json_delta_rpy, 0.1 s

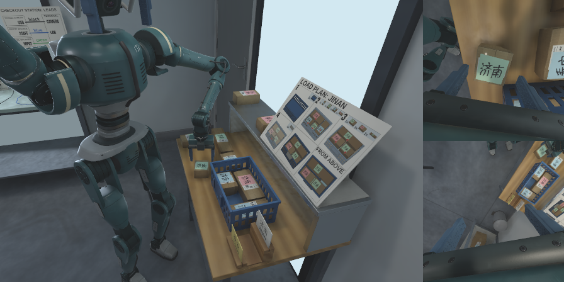R 371 -190 722, 0 0 -100, 0 100 0, 110. L 259 229 92, 0 2 -100, 87 49 1, 88. Base. Camera 764 -528 775, -43 72 -54, 86 51 0

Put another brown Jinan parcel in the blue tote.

{}
